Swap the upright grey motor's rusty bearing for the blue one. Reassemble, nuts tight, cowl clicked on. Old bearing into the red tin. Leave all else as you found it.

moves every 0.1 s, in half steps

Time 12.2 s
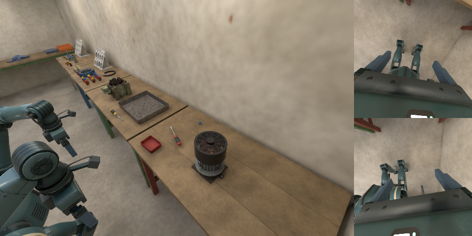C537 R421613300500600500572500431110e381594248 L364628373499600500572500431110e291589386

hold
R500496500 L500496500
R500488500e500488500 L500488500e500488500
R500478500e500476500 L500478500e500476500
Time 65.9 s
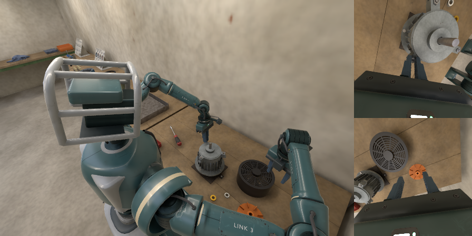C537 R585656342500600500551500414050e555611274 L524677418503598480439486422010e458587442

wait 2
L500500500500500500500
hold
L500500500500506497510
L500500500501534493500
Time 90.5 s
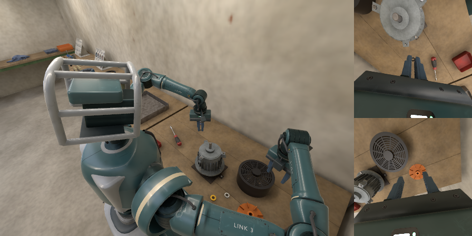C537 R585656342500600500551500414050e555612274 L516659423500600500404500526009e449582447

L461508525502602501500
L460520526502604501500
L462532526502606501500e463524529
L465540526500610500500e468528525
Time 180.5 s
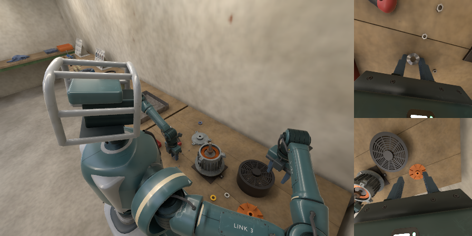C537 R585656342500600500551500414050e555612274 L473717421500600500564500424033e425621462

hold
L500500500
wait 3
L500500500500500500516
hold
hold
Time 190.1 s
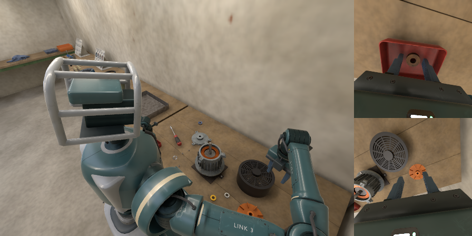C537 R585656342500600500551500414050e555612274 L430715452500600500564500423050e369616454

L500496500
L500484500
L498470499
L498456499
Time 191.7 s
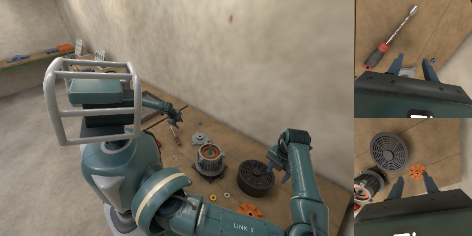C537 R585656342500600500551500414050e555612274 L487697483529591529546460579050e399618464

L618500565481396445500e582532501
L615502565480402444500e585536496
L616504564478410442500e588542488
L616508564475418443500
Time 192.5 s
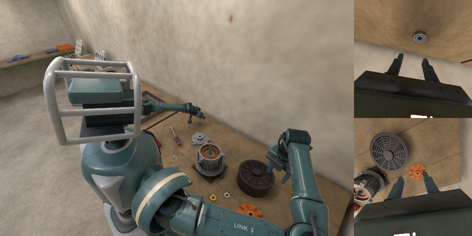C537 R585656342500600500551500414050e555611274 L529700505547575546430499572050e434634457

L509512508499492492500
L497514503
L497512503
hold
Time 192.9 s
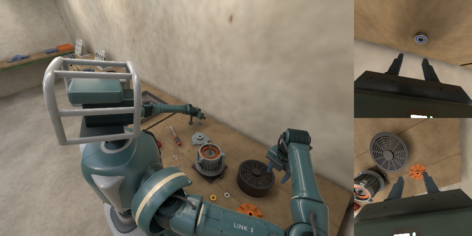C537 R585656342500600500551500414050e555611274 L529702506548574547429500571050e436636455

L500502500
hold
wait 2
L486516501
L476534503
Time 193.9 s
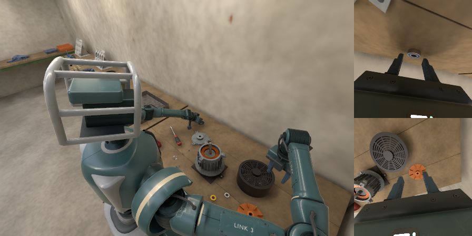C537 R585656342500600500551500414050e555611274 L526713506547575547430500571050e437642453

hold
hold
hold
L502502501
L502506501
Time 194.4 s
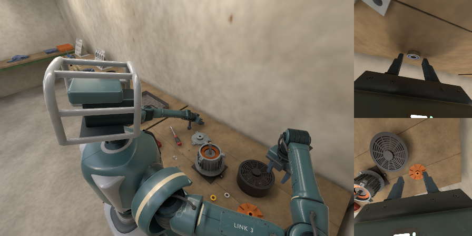C537 R585656342500600500551500414050e555611274 L526714506547575547430500571050e437642453

L500510500
L500510500
L500510500
L500510500
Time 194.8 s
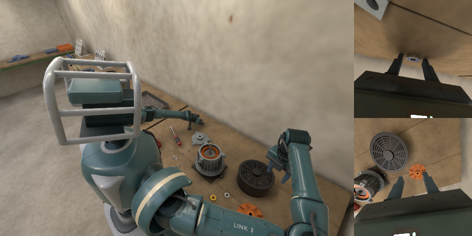C537 R585656342500600500551500414050e555611274 L526716506547575547430500571050e438643452

L500512500
L500500500
hold
hold
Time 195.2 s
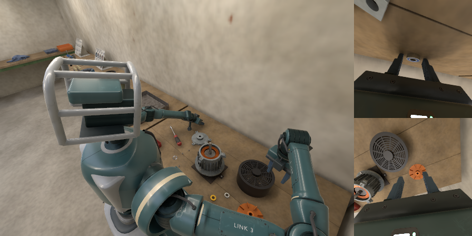C537 R585656342500600500551500414050e555611274 L526716506547575547430499571050e438643452

hold
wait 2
L500498500500500500460
L500496500500498500460
L500496500500498500460
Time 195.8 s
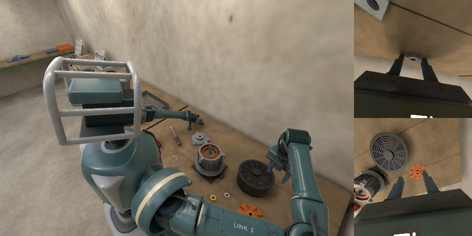C537 R585656342500600500551500414050e555611274 L526716506547575547430500571046e438643452

L500498500500500500460
hold
hold
hold
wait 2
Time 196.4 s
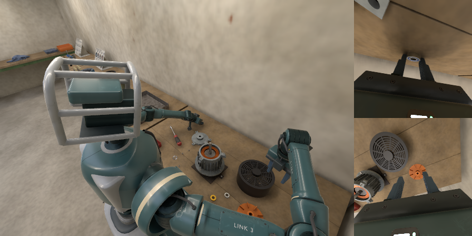C537 R585656342500600500551500414050e555611274 L526716506547575547429500571034e438643452

L500484500
L496468499
L478452492
L452448483
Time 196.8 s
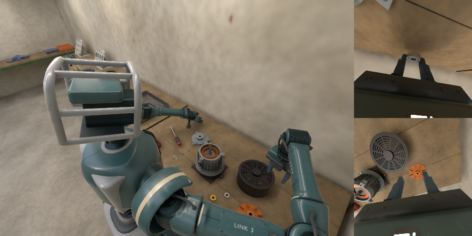C537 R585656342500600500551500414050e555611274 L523709505547574547429499571033e433640455

L421456470
L399472462
L387492457
L389508458e388484505
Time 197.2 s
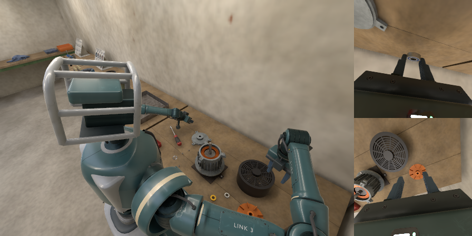C537 R585656342500600500551500414050e555611274 L502703497547574548429500571033e410636461

L409530465498500499500e416492497
L435544474
L465548486
L487540497
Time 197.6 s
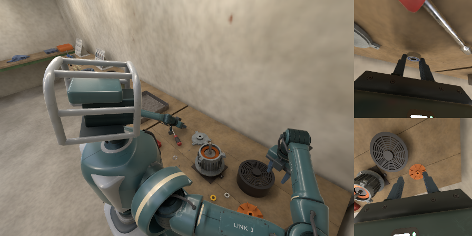C537 R585656342500600500551500414050e555611274 L491711493548574547429500571034e398636460

L498528499
L500518500
hold
L500502500
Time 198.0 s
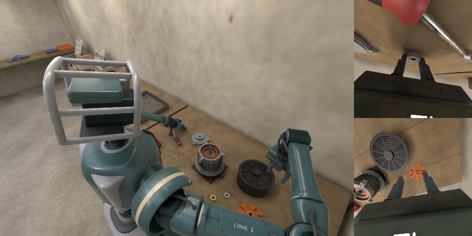C537 R585656342500600500551500414050e555611274 L491714493548574547429500571033e399639459

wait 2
L500502500
L500506500
L500510500
L500512500
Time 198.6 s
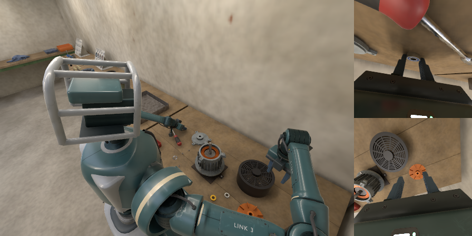C537 R585656342500600500551500414050e555611274 L491715493548574547429500571033e399639459

L500512500
L500500500
hold
hold
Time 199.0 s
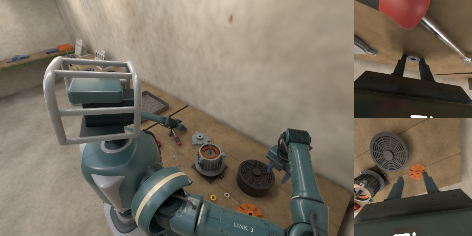C537 R585656342500600500551500414050e555611274 L491715493547574547429500571033e399639459

hold
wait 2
L501500498500500500517
hold
hold
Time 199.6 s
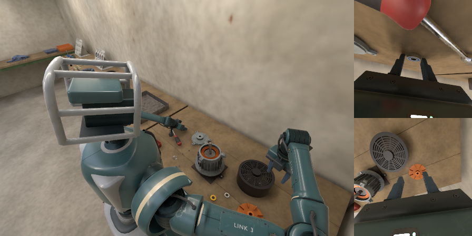C537 R585656342500600500551500414050e555611274 L491715493547574547429500571047e399639459

hold
hold
hold
L500492500
L498478499
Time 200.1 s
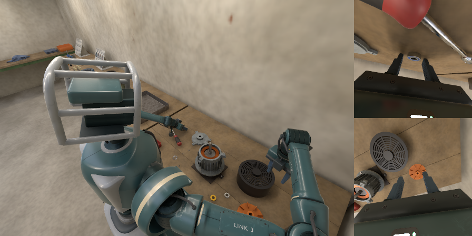C537 R585656342500600500551500414050e555611274 L491714493548574547429500571050e399639459

L499462502
L499452502
L500458500505512510500
L498476499512534529500
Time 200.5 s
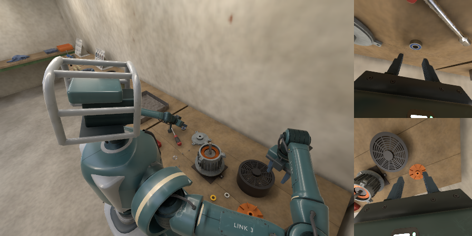C537 R585656342500600500551500414050e555611274 L491706493547575546434495575050e396635460

L498490499519554545500
L498496499521568552500
L498498499522578555500e531462513
L498498499523588556500
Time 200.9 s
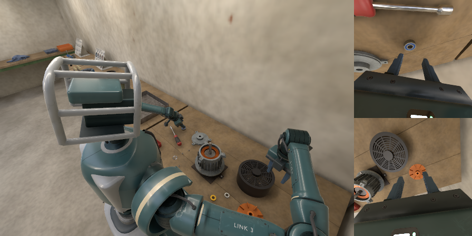C537 R585656342500600500551500414050e555611274 L490705493537585537485467593050e401628463

L501500498520594556500e539460509
L498502499517596554500
L500502500514598548500
L498504499511598546500
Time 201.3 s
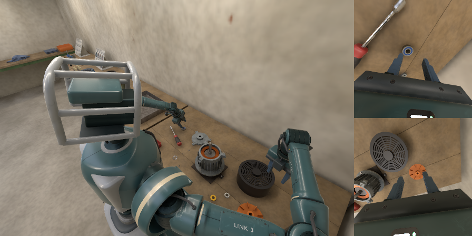C537 R585656342500600500551500414050e555611274 L490705493525594524559465573050e409622464

L500504500506598542500
L501504498502602538500
L500506497499602536500
L498506499497600531500
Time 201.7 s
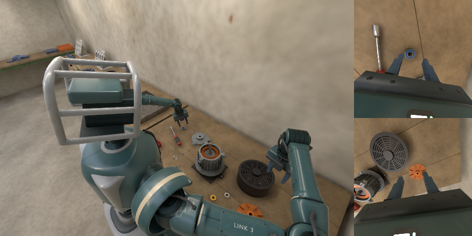C537 R585656342500600500551500414050e555611274 L490706492513598512596484522050e418621464

L497508497495598527500
L497510497492590522500
L497510497491576516500
L498510499492548509500
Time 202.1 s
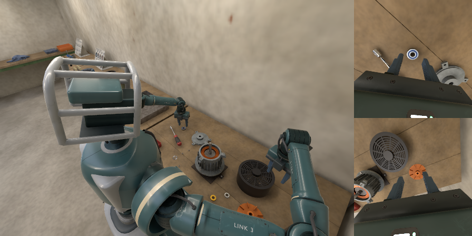C537 R585656342500600500551500414050e555611274 L490708492501600501590500457050e426624462

L500512500497520503500
L500512500
L499512502
hold
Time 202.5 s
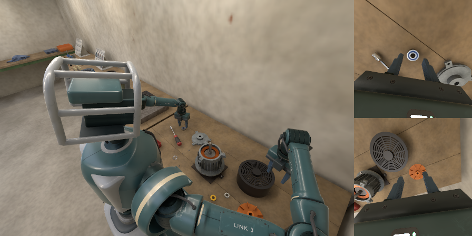C537 R585656342500600500551500414050e555611274 L489710492500600500588500453050e427625461

hold
hold
L502510501
L500520503
L500526500
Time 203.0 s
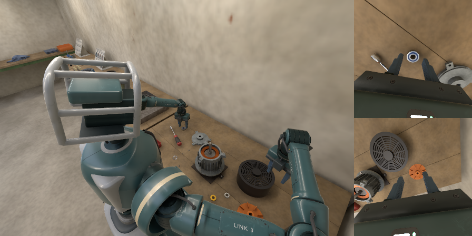C537 R585656342500600500551500414050e555611274 L489712492500600500588500453050e428627461

L500524500
L502518501
L499512502
L500506500
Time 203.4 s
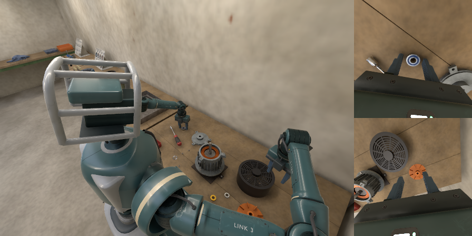C537 R585656342500600500551500414050e555611274 L489716492500600500588500453050e429629460

hold
hold
hold
L500500500500500500460
L500500500500500500460
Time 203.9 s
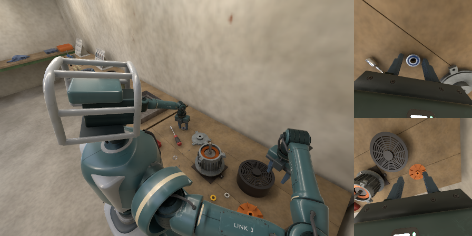C537 R585656342500600500551500414050e555611274 L489717492500600500588500453045e430629460

L500500500500500500460
L500500500500500500460
hold
hold
L500494500
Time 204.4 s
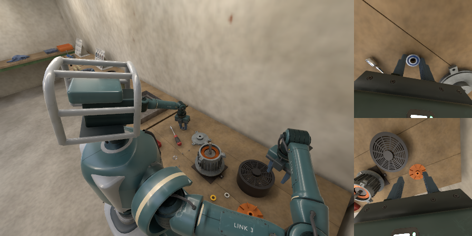C537 R585656342500600500551500414050e555611274 L489717492500600500588500453034e430629460

L500482500
L506458487500502500500e489468509
L512432463500504500500
L524414437500508500500
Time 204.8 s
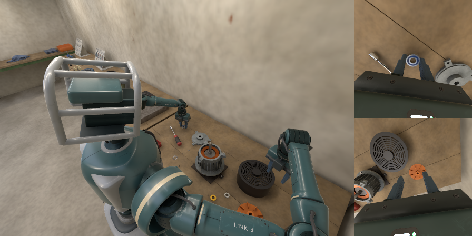C537 R585656342500600500551500414050e555611274 L491709489501600500588500452034e427623462

L532410415499510502500
L538414402499512502500
L542420397499512502500
L542424394499514502500
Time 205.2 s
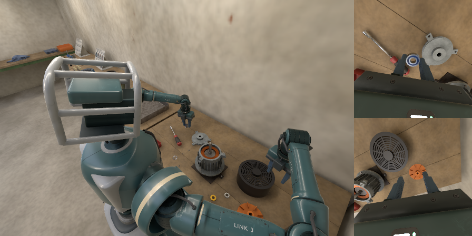C537 R585656342500600500551500414050e555611274 L499691470500600500584500445034e427614463

L543426390499514502500
L543428390500514500500e543458486
L545432391500514500500
L544434388500514500500
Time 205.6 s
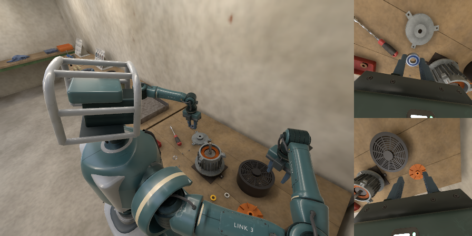C537 R585656342500600500551500414050e555611274 L508676448500600501578500437034e435606460

L546436387497514500500
L546438387497514500500
L547444385500514500500
L547448382500512500500
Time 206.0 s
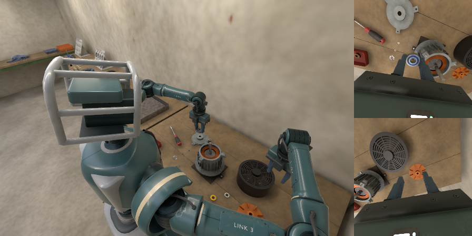C537 R585656342500600500551500414050e555611274 L517663424500600500571500430034e448600453

L548454381500512500500
L542472394500510500500e567482442
L534498419500510500500e551492452
L521516450
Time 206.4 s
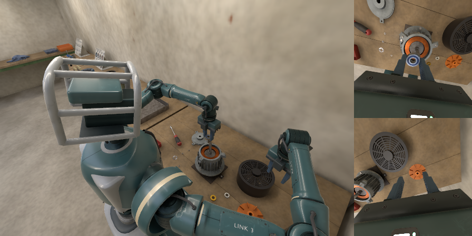C537 R585656342500600500551500414050e555611274 L526657402500600501565501424034e462596441

L510518479
L503514497
L499512502
L500510500
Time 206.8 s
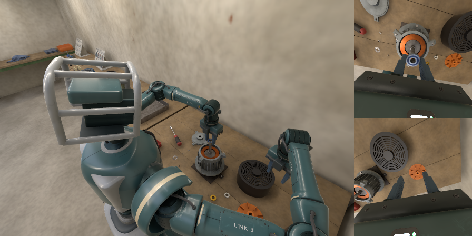C537 R585656342500600500551500414050e555611274 L527660400500600500565500424034e464598440

L500504500
hold
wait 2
L500500500
L500504500500502500500
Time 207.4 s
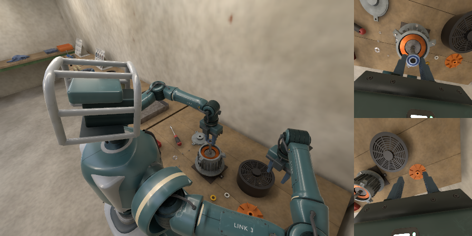C537 R585656342500600500551500414050e555611274 L527661400500600500565500424034e464598440

L502508501
L502512501
L500512500
L500512500
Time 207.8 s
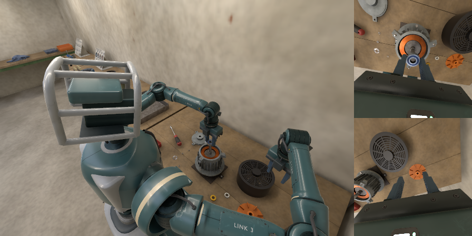C537 R585656342500600500551500414050e555611274 L528663400500600500564500423034e464599440

L500510500
L500506500
hold
hold
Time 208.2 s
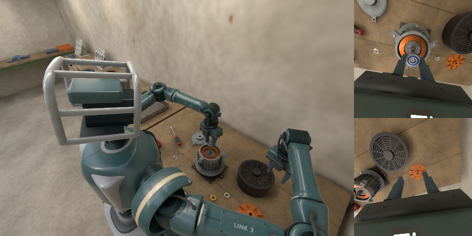C537 R585656342500600500551500414050e555611274 L528664400500600500564500423034e464600440

L500518500
L500536500
L500544500
L500542500498500499500
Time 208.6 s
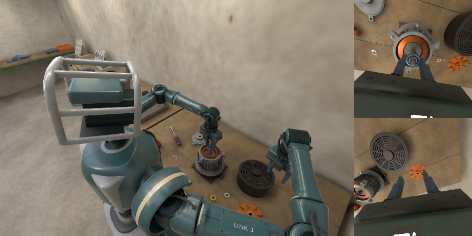C537 R585656342500600500551500414050e555611274 L528670400500600500564500423034e465603440

L500542500
L500542500
L500530500
L500516500
